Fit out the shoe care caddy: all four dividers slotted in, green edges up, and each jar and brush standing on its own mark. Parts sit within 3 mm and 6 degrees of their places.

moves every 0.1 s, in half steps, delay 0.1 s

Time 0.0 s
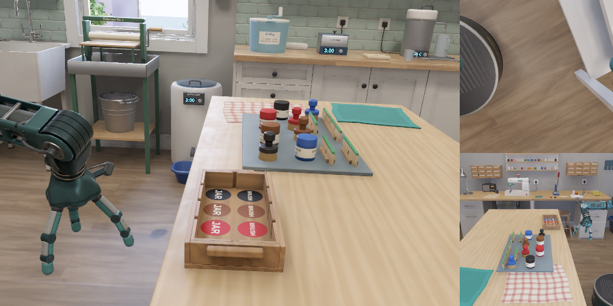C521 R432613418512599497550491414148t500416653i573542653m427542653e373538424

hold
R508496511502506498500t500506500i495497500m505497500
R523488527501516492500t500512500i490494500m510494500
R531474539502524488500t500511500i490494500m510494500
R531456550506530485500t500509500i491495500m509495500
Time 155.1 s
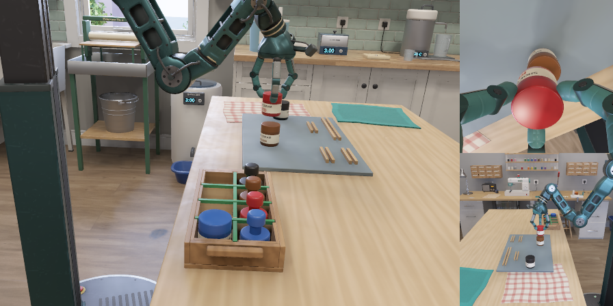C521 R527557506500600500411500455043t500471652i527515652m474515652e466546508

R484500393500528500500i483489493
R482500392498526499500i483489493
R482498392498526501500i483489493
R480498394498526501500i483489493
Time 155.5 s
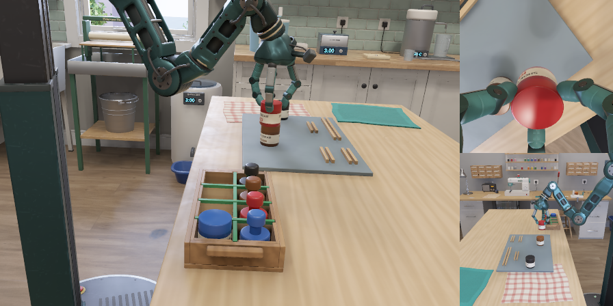C521 R524557483500600500403500474043t500471652i527515652m474515652e464546498

R477498395498526499500i483489493
R475500394498526499500i483489493
R475498394498526499500i483489493
R471498395498526499500i483488493
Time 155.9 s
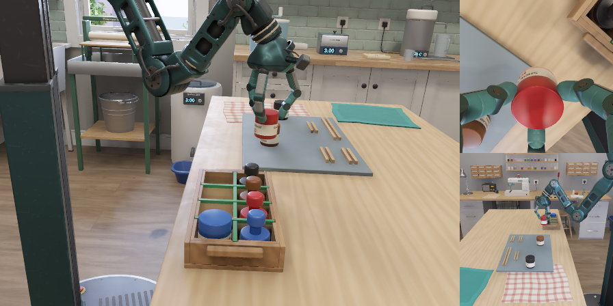C521 R519557460500600500400500494043t500471652i527515652m474515652e462544489

R468498397498526499500i483488493
R468498397498526499500i484488493
R466498398498526499500i484488493
R463498399498526499500i484488493
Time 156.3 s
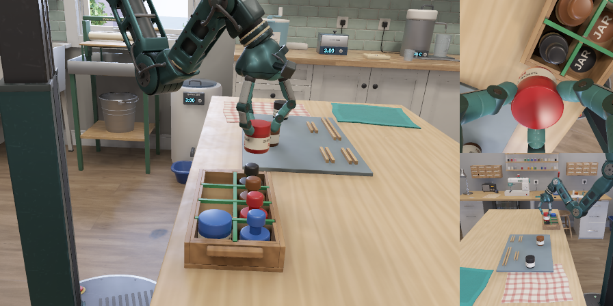C521 R512557437500600500401501513043t500471652i527515652m474515652e460541479

R461498399500526500500i484488493
R459502400500526500500i484488493
R457506401498526499500i484488493
R455514405498524499500i484488493
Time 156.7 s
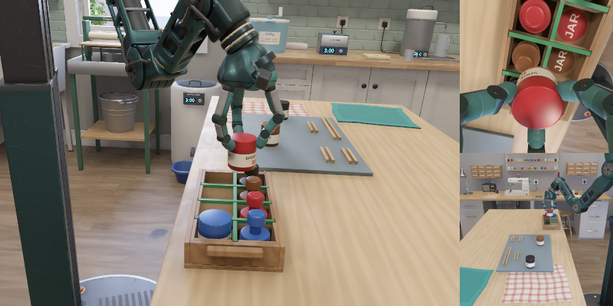C521 R504557416500600500405500532043t500471652i527515652m474515652e457536469

R457524412498522499500i484488493
R468532434498518499500i484488493
R480534461498512499500i484488493
R492522485i484488493
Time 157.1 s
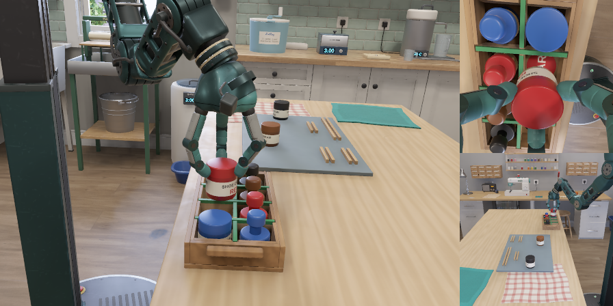C521 R496563399501600500411501546043t500471652i527515652m474515652e453532461

Ri484488493
Ri484488493
Ri484488493
Ri484488493
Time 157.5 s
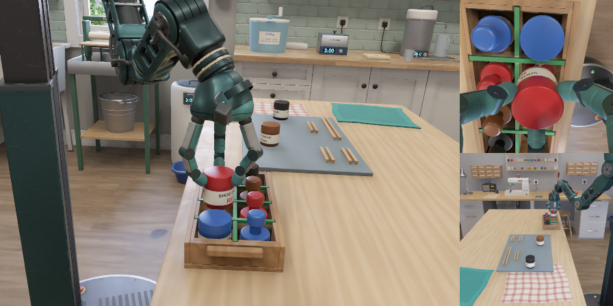C521 R495565398501600499412501547043t500471652i527515652m474515652e452533461

Ri484488493
R499500502i484488493
R498504508499500502500i484488493
R497508510i484487493
R498512506i484487493
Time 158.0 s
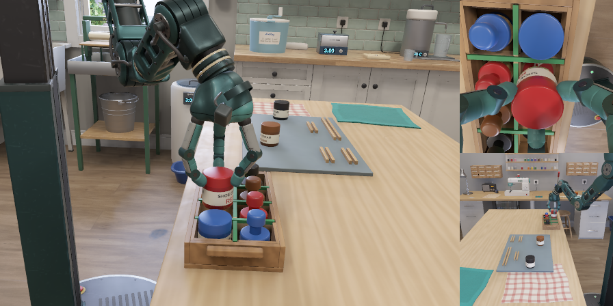C521 R495566399500600499412501547043t500471652i527515652m474515652e452533462

R499520502i484487493
R499528502i484487493
R499532502i484487493
R500530500i484487493
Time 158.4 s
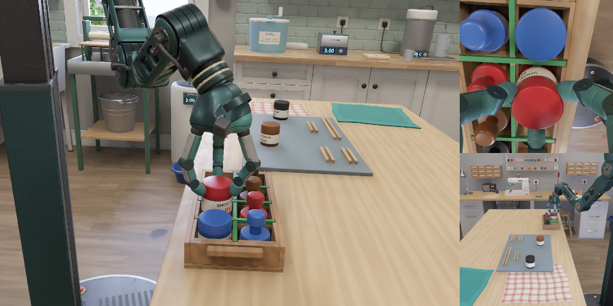C521 R495571399500600499412500547043t500471652i527515652m474515652e451535464

R500528500i484487493
R498526499i484487493
R498520501i484487493
Ri484487493
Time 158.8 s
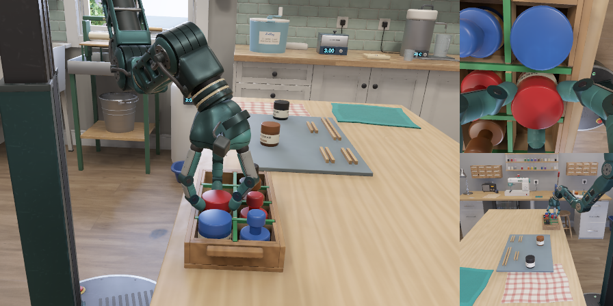C521 R495577399500600499412500547043t500471652i527515652m474515652e451536465

Ri484487493
Ri484487493
Ri484487493
R500502500t500507498i492493497m508496498
Rt500499500i499500500m501500500
Ri501500500m499500500
Rt500498500i501501500m499501500
Rt500498500i502501500m498501500
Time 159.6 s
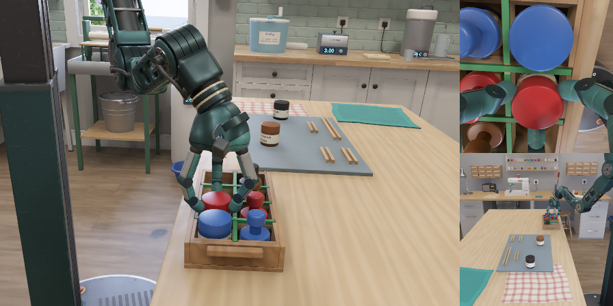C521 R495577399500600499412501547047t500469653i528516653m473516652e450537465

Rt500498500i502501500m498501500
Rt500495500i504502500m496503500
Rt500496500i503502500
Ri502501500
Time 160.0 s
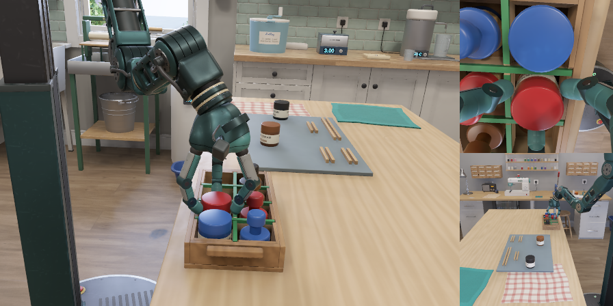C521 R495578399500600499412500547054t500465653i531518653m470517652e450537465

hold
R500488500
R502466501
R503438503498500499500t500496500i503502500m497502500
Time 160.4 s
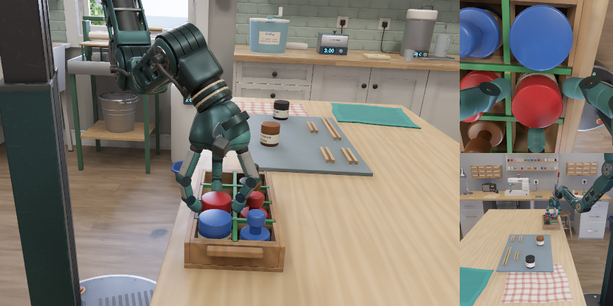C521 R495576399500600499412500547057t500463653i532519653m468518652e450536465

R503414509495498496500
R508404521490496493500t500497500
R516408536483492489500
R522434551477488485500
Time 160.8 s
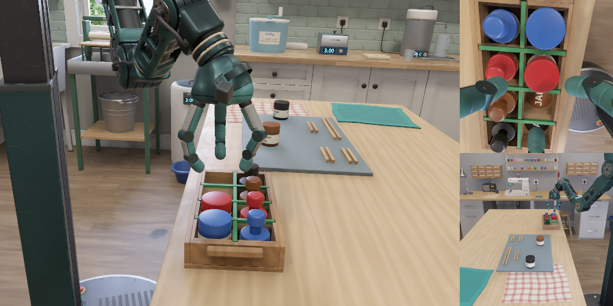C521 R496557402504600492411507545064t500460653i535520653m465520652e452535464

R526468558474486482500
R525494562475486480500
R526502566475486478500
R525502568475486478500
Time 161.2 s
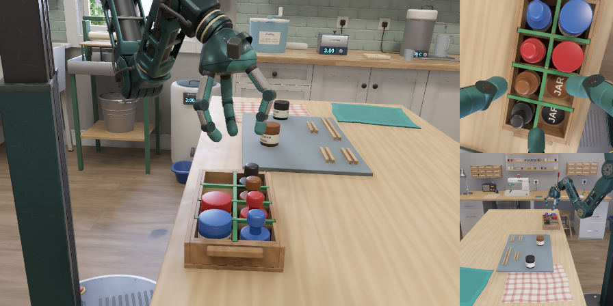C521 R502551414520595475410527533064t500460653i535520653m465520652e449543475

R527502571476484476500
R529504578476482476500
R529504584478482477500
R531502593485480481500
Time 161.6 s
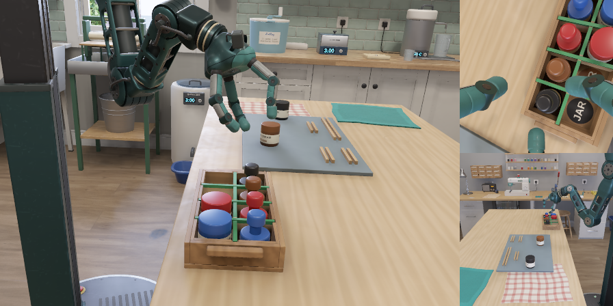C521 R509551430539584462413547515064t500460653i535520653m465520652e441552493

R533500598495476488500
R533502600501476496500
R532502602502476499500
R530502603502476499500
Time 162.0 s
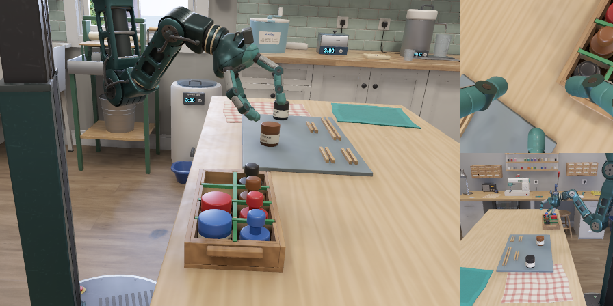C521 R516551451551579466416554499064t500460653i535520653m465520652e434555506

R527500604504474501500
R524500601508476509500
R524500593511478518500
R523498582513480527500
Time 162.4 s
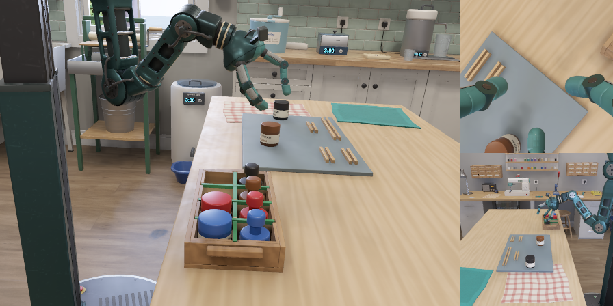C521 R521551474553582478415551485064t500460653i535520653m465520652e432556510

R520498573514482531500
R517500568511484533500
R514500565511486534500
R513498562508486536500
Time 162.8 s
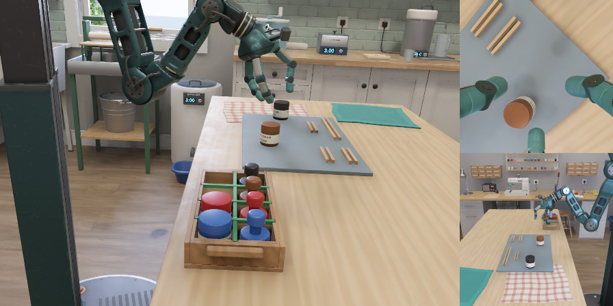C521 R525551488537592490409535478064t500460653i535520653m465520652e446553506

R511500560508486536500
R512518556507486533500
R512546552505488533500
R507562540505492526500
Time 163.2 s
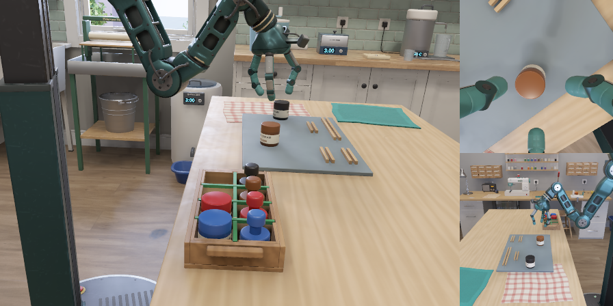C521 R527553501513599497405511470064t500460653i535520653m465520652e461548506

R503566524504494516500
R500550508
R499524502
hold
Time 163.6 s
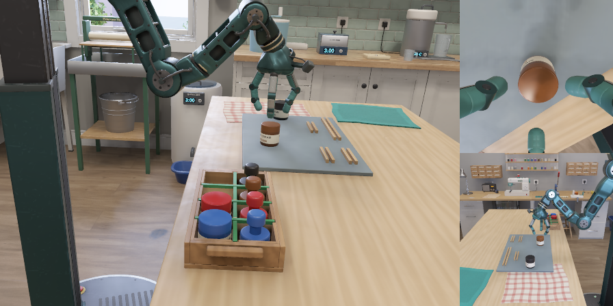C521 R527566507499600500406499466064t500460653i535520653m465520652e460549509

hold
hold
hold
R499520498
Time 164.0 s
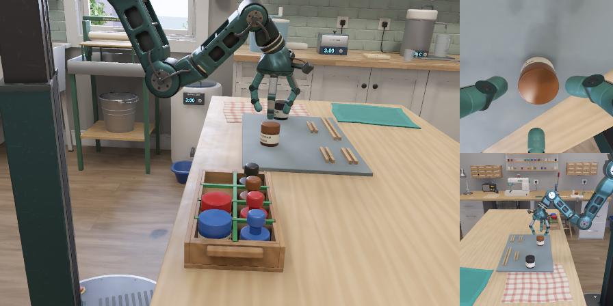C521 R528566507500600500406500466064t500460653i535520653m465520652e459549509

R499540496
R501546496
R501540498
R500524500
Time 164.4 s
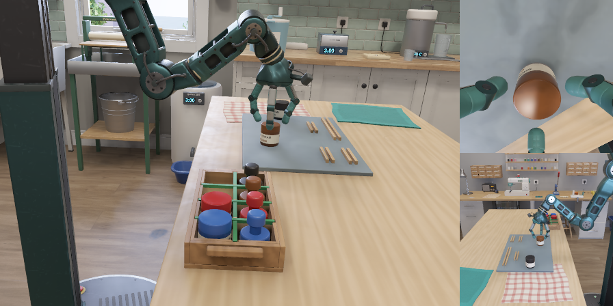C521 R528574506500600500406500466064t500460653i535520653m465520652e456550509

hold
hold
R500500500t500503500i497498500m502499500
Rt500505500i495497500m504498500
Rt500505500
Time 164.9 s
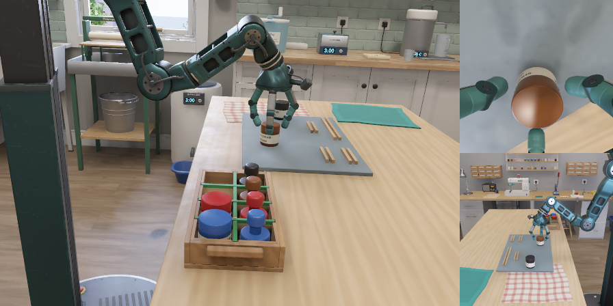C521 R528576506500600500406500466063t500460653i535520653m465520652e454551509

Rt500505500i495497500m504498500
Rt500505500i495497500m504498500
Rt500505500i495497500m504498500
Rt500505500i495497500m504498500
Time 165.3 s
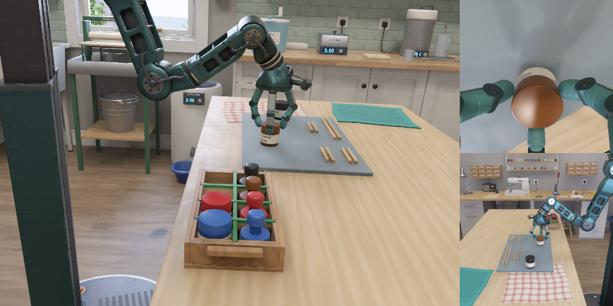C521 R528576506500600500406500466049t500468653i528516653m471517652e454551509

Rt500501500i499500499m504498500
Rt500502500i497499499m501499500
Rt500507498i491495497m507496498
Rt500512496i484491494m513493495
Rt500515495i481489492m517490493
R500496500t500514495
R500476500
R500456500
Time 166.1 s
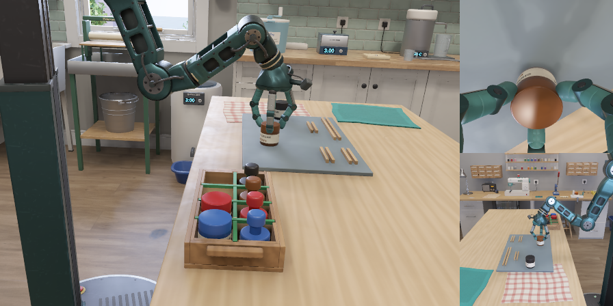C521 R527576506500600500406500466043t500471653i526515653m474515652e454551509

R500448500
R500450500
R500468500
hold
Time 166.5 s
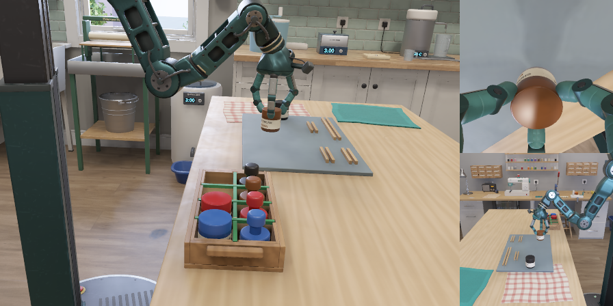C521 R528565506500600500406500466043t500471653i526515653m474515652e459549509

hold
hold
R496484484500504500500
R493468462500510500500
R489466434500518500500
